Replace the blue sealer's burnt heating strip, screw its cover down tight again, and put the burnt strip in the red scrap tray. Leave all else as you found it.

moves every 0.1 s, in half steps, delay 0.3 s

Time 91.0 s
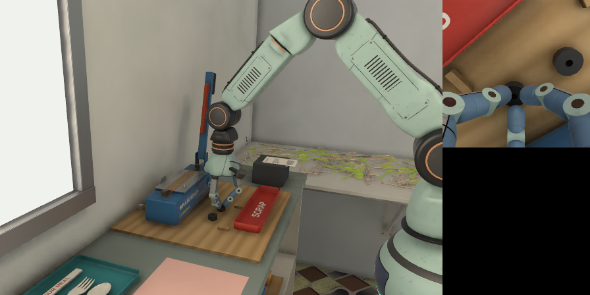C516 R506608488500600500400500494011t500486645i511506645m488507645e562485461

hold
hold
hold
hold
R500504500t500506497i491495495m509495495
R502510498t500500499i498499498m503498498
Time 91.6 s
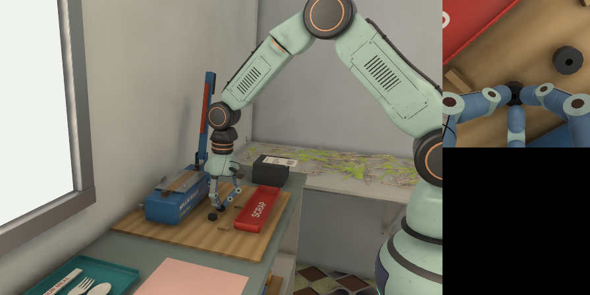C516 R506608488500600500400500494011t500486645i511507645m488507645e562485461

R502512498t500494501i506503501m495503501
Rt500491502i509505502m493504502
Rt500490503i510505502m491505502
Rt500490503i507504502m492505502
Rt500495502i502501501m497502501
R500498500m501500500
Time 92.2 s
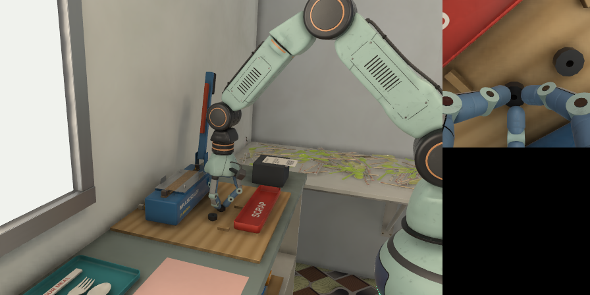C516 R506609488500600500400500494017t500484644i514508645m485508645e562485461

R500484500m501499500
R500460500t500502500m501499500
R500434500502504504500t500503499
R502410500505512510500t500503499
R496400506507520516500
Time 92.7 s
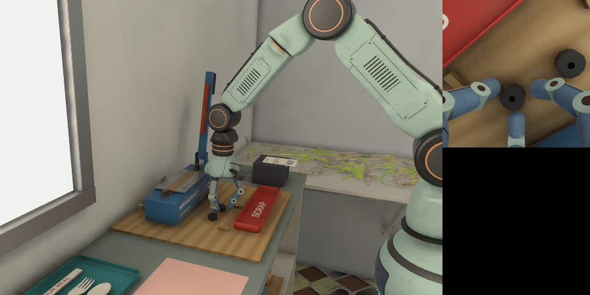C516 R506609488500600500400500494032t500474648i520512647m480512647e562485461

R483396517507528522500
R466416536503532518500
R449454553496530508500
R441486559494524502500
R443506555494518500500
